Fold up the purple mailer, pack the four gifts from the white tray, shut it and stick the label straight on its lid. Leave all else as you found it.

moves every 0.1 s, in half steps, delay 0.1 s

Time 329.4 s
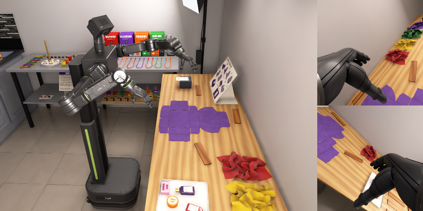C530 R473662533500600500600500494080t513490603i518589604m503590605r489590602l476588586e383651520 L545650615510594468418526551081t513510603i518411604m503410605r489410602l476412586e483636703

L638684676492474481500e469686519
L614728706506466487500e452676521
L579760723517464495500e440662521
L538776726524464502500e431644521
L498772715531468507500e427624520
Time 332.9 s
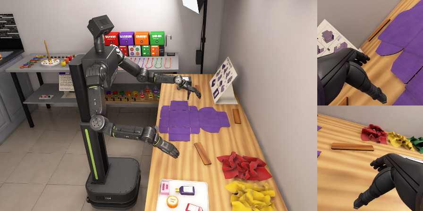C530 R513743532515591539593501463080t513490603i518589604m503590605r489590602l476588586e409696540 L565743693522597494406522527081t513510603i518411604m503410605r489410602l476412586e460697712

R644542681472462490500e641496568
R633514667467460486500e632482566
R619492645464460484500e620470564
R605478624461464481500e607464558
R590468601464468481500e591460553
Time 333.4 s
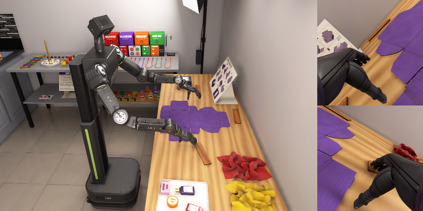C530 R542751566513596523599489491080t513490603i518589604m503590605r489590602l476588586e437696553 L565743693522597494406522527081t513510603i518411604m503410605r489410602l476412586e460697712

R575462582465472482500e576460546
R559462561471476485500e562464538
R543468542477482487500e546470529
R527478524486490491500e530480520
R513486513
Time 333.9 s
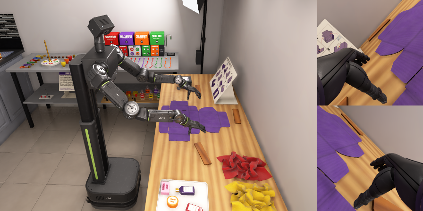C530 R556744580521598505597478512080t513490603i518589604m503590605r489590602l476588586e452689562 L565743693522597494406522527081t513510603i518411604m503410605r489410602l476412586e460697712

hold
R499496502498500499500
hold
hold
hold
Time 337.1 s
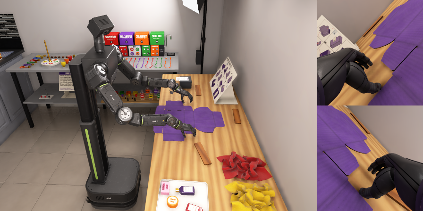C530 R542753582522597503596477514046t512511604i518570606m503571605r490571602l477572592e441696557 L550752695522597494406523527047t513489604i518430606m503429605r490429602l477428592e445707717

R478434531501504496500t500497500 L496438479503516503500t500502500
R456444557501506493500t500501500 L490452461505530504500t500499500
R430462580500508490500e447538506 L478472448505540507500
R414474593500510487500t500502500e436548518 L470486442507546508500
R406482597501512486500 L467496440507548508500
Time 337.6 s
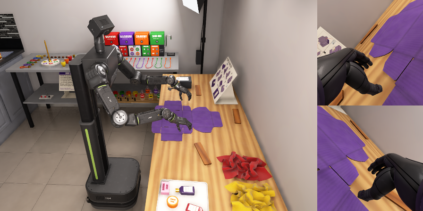C530 R535743590525597503596475512051t512506604i518570606m503571605r490571602l477572592e433699554 L547744690519598494410520539051t512493604i518430606m503429605r490429602l477428592e445707720

R405486598501512486500t500501500 L467500440507548508500
R405488598501512486500 L467502440507548508500
R404488600501512486500 L467502440507548508500
R404488600500512484500 L466500437507548508500
R404488600500510484500e432542568 L466500437507548508500
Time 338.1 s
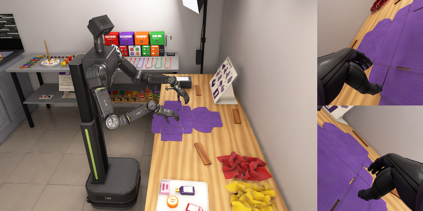C530 R516740610535594501594465504050t512508604i518570606m503571605r490571602l477572592e418711562 L540744677511599494428512568050t513492605i518430606m503429605r490429602l477428592e449704720

R402490598500510487500e432536571 L466500437508548506500
R402494596501510486500e429530571 L467502440508546506500
R395504585501510486500e420522564 L466500437508546506500
R392516572500508484500 L465500438507548508500
R394530548500504484500 L467500440507546508500
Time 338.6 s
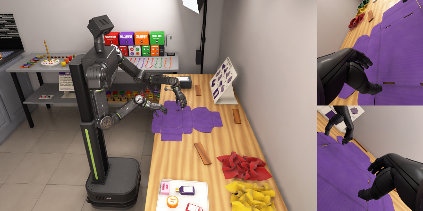C530 R496738629545589498589455496050t512508604i518570606m503571605r490571602l477572592e403718577 L533744664505600497455505589050t513492605i518430606m503429605r490429602l477428592e454701716

R408536528500502484500 L470500442505544507500
R436530512 L477500458505530504500
R466516504
hold
hold
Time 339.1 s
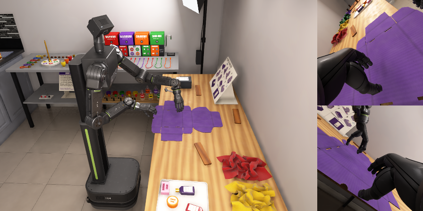C530 R480743636553585497585447494050t512508604i518570606m503571605r490571602l477572592e388718580 L528745654500600500480500598050t513492605i518430606m503429605r490429602l477428592e459698709

hold
hold
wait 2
R501500498
R501502498
hold
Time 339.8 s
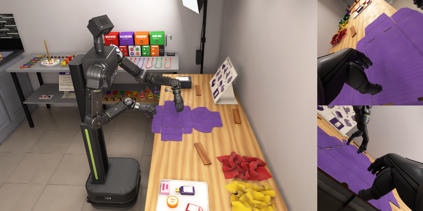C530 R480744636553585497585447494050t512508604i518570606m503571605r490571602l477572592e388718580 L528745654500600500480500598050t513492605i518430606m503429605r490429602l477428592e459698709

R498500499
hold
hold
R501512498 L498522499e504496498
R506526499 L498542499e507496495
R508538499 L498550499e507496495
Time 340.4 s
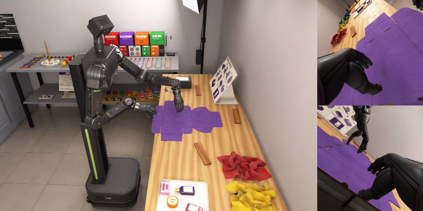C530 R480744635553585497585447494050t512508604i518570606m503571605r490571602l477572592e388718580 L528745654500600500480500598050t513492605i518430606m503429605r490429602l477428592e459698709

R510540500 L497544500e505496494
R508540499 L497534500500500500500e503498493
R510536500 L497528500
R521524499 L497518500
R535508498 Li500499500
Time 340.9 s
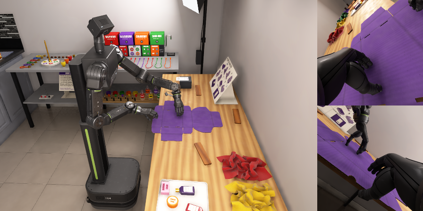C530 R482752635553585497585447494050t512508604i518570606m503571605r490571602l477572592e390718581 L528754653500600500480500598050t513492604i518430606m504430605r490429602l477428592e460697708

R541484497
R538464497e530502498
R534442496e528502494 Li500498500
R537432496e531502497
R547432497t501509501e540502501 Li501498500
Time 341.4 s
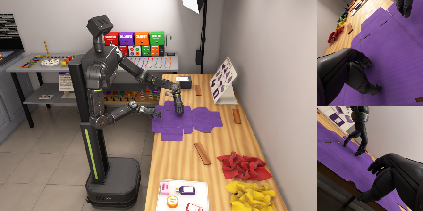C530 R488751635552585497585447494056t512502604i518570606m503571605r490571602l477572592e395719581 L528754653500600500480501598050t512492604i517430605m503430605r490429602l477428592e460697708

R558438498t503512501 Lt501500500
R572454497500500500500t504513501
R581468496500500503500t504514500
R583488496500500510500t503514500
R582504494502500517500t503515500 Lt501500501m500500501
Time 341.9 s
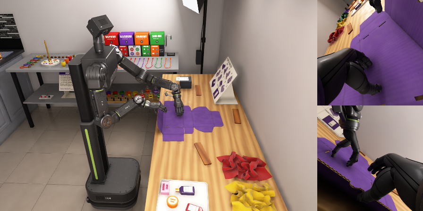C530 R500738634552585497585448494055t512503604i518570606m503571605r490571602l477572592e405719582 L528754653501600500480500598050t512492604i517429605m503429605r490429602l477428592e460697708

R573518495502500523500 Li501500500
R559524497501500524500
R538520497501500518500
Rt502508499
Lt502501500m501499501
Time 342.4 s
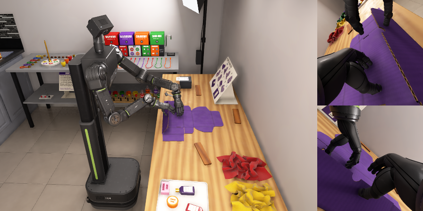C530 R513741633539592497592461494048t513510605i518570606m503571605r490571602l477572592e418718586 L528754653501600500480500598050t512492605i518429605m503430605r490429602l477428592e461697708

Rt501507499
R502500501500500500500
Rt500504500 Li500501500
hold
Rt500503500
Rt500503500
Rt500502500 Li499501501
hold
Rt500501500
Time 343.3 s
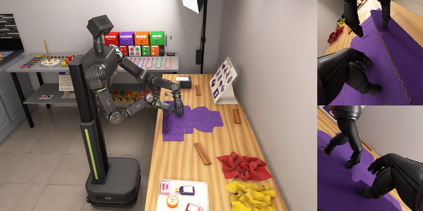C530 R514742633537593498593463494047t513511604i518570606m503571605r490571602l477572592e419717586 L528754653501600500480500598050t513492604i518429605m503429605r490429602l477428592e460697708

hold
R497500500t499500500e505498491
R474490500500500503500e498498480
R449476500501500508500e485500475 Li499501500
R429460486500496513500t500499500e470500460
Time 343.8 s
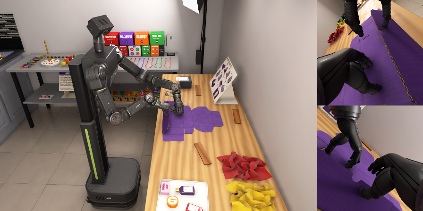C530 R514742634537593498593463494047t513510604i518570606m503571605r490571602l477572592e419717585 L528753653501600499480501598050t512492604i518429606m504429605r490429602l477428592e460697708

R421452467500492516500t500497500i500502500m500502500r500502500l500502500e464496445
R417460438500488516500t500494500i500504500m500504500r500504500l500504500e453490418 Lt502502500i499502499
R414474415500486513500t500494500e441480395
R411490400500486513500
R409502396500486510500t500499500 Lm500499501
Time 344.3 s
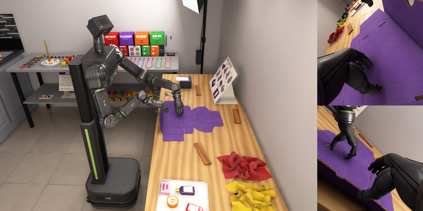C530 R497734625528596500596472499055t512505604i518573606m503574605r490574602l477576592e411716572 L528754653500600499480501598049t512492604i517430605m504429605r490429602l477428592e460697708

R408508394498488509500
R408512397499488507500 Li500499500
R425530406499488507500
R448550422499490507500
R483570448 Lt503501501i501499501
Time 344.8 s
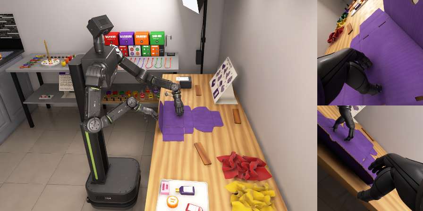C530 R479736604523597502597477508057t512504604i518574606m503574605r490575602l477575592e393704547 L528754653501600500480500598050t512492604i517431605m504430605r490429602l477428592e460697708

R509578474 Lm500498502
R518560491 Li501498501
Li501498500
Lt503501500m499498501
hold
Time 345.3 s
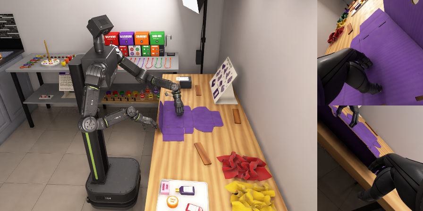C530 R478749597521598502597479510057t512504604i518574606m503574605r490575602l477575592e390701544 L528753653501600500480501598049t513492605i518430606m504430606r490429602l477428592e460697708

hold
hold
Lm499497501
R500500503 Lt503500500i500501500
R502500504e507498495
Re507498495 Li499501500
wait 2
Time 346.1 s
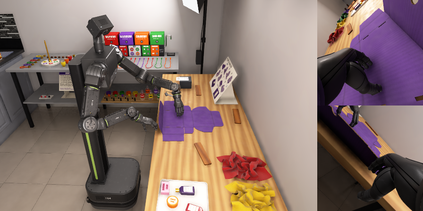C530 R479749597520598502597479510057t512504604i518574606m503574605r490575602l477575592e391701544 L528754653501600500480500598050t512492604i518429605m503430605r490429602l477428592e460697708

hold
R525494495500496500500
R550490489500492500500
R567486490 Lm500497501
R568484496 Lt504500500i500502499
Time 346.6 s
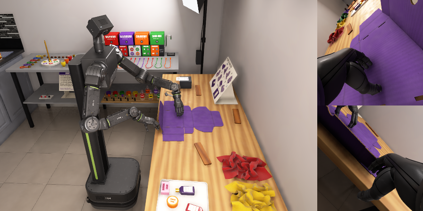C530 R483748596520598503597479513057t512504604i518574606m503574605r490575602l477575592e394700543 L528754653501600500480501598050t512492604i517429605m503430605r490429602l477428592e460697708

R564482510
R557482525 Li500502500
R548482542 Li500500501
R540484553 Lt504500501i500499501
R532490559i500502499
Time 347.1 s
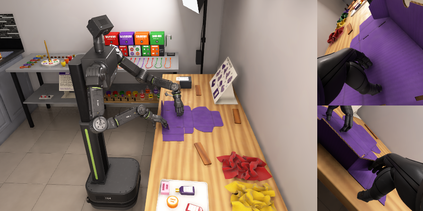C530 R495745600520598503597480514057t512504604i517573606m503574605r490575602l477575592e405703546 L528754653501600500480500598049t513492604i517431605m503429605r490429602l477428592e460697708

R525496561t500503500i500499500m500497500r500497500l500498500
R523506557t500509500i500494500m500492500r500492500l500493500 Li501498500
R523512554t500512500i501488500m500488500r500488500l500490500
R518512545499502502500t500512500i501489500m500488500r500488500
R509506536499504502500t500511500i501489500m500488500r500489500l499493499
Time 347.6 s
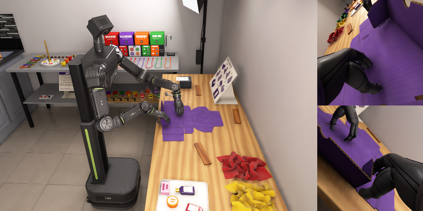C530 R501745611520598503597479514040t513513605i517565606m503566605r490566602l477566592e412709556 L528753653501600500480500598049t513492605i518430605m504429605r490429602l477428592e460697708

R503500528499506502500t501498500i500494500m500495500r500495500l500497499 Lt503501500i500498500
R499496527500508503500t501500500i500499500m500499500r500495500l500496500
R499494527500508503500t502507499i500497499m500500499r500496500l500495500
R497494526500508503500t501516497i500496499m500498499 Lm499497502
R497494526500508503500t501511498i500497499m500499499 Li500498500
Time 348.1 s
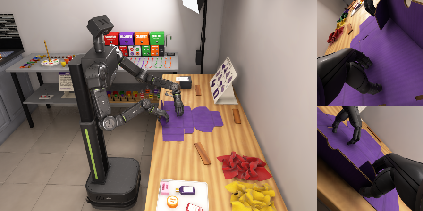C530 R501745617519598502598481509031t512514605i518559605m503558605r490556602l477558592e414712563 L528754653501600500480500598050t513492605i518430605m504429605r490429602l477428592e460697708

R498494524500508503500t501510498i500496499m500499500
R501496524500510503500t501508499i500496499m500499500 Lt503501500
R502498520499512502500t501509498i500495499e511506527 Li500501500
R503498518500514503500t502510498m500498499
R504498514500514503500t502510497i500496499
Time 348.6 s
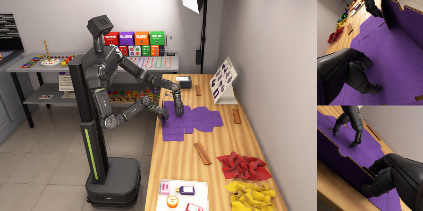C530 R501744622517599500599483502020t511523603i518554604m504556605r490555602l477557592e415714569 L528754653501600499480501598050t513492604i518428605m503430605r490429602l477428592e460697708

Rt502513497i500493498m500494499r500498500l500498500
R503500505i500493498r500495500l500495500
Ri500494499m500495500r500495500l500495500
Ri500495499m500496500r500495500l500495500 Lm499496501
Rt502509498i500494499r500496500l500496500
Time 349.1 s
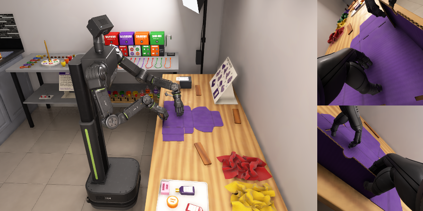C530 R501744623516599500599484497008t511529602i518549603m504550604r490550602l477552592e416715572 L528754653501600499480501598050t513492604i518429605m503430605r490429602l477428592e460697708

Rt502507498i500496499r500498500l500498500
R501498498498498499500t501502499i500499499m500501500r500501500l500501500
R504496495498494499500t500499500i500501500m500503500r500503500l500503500
R505494494500492497500t500499500i500502500m500504500r500504500l500504500
R506494492500490497500t500499500i500503500m500504500r500504500l500504500
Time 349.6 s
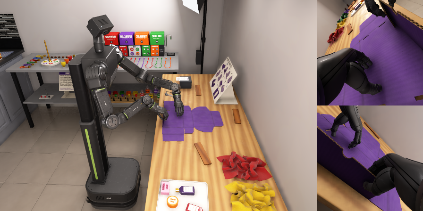C530 R502744623516599500599484499010t511527603i518549604m504550604r490550602l476551592e416715572 L528754653501600499480501598050t513492604i518429605m503429605r490429602l477428592e460697708

R505492491500490497500t500499499i500503500m500503500r500504500l500504500 Li500501500
R505490491500490500500t499496500i500507501m500508501r500508500l500508500
R506474489t500487500i500516501m500513501r500515500l500513500
R507456485500496500500t500482500i499521500m500516501l500514500
R508438483t501482500i499518500r500512500l501510500 Li499502500
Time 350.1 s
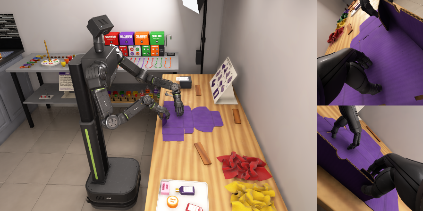C530 R503741621517599501598483505033t512516604i518562605m503561605r489562603l476563592e417713568 L528754653501600500480501598050t513492604i518429605m503429605r490429602l477428592e460697708

R514432480t501486500i500506500
R528442466501496498500l501504500
R545458444500492497500t501502500i500496500l500503500
R566478425500488497500t500507500i500498500 Lm500497502
R583494413500486497500t500508500
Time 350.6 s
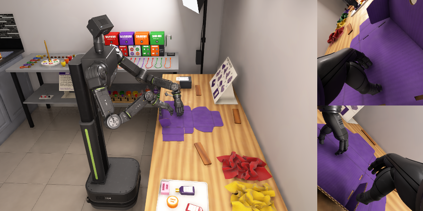C530 R508730614518598501598482508057t513501604i518571605m503570605r489571602l477573592e422710564 L528754653501600500480501598050t513492604i517429605m503429605r490429602l477428592e460697708

R598508417501486498500 Lt503502501i500501500
R608520428501488498500
R616528439501490498500 Li501500500
R621534449498490499500
R622538455498492499500 Lt502501500i500499500
